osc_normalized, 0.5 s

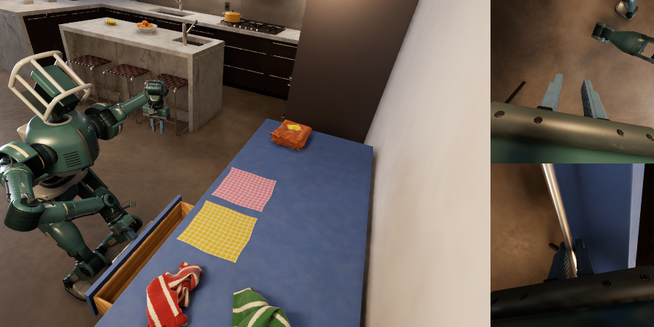R 468 -139 746, 60 -1 -80, 80 -1 60, 12. L 331 258 1051, -1 0 -100, -98 -17 1, 31. Base. Camera 1104 -767 1761, -24 78 -57, 93 36 10

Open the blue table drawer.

[-0.426, 0.011, 0.001, 0.002, 0.234, 0.000, 0.89, 0.000, 0.000, 0.000, 0.000, 0.000, 0.000, 0.44, 0.000, 0.000, 0.000]
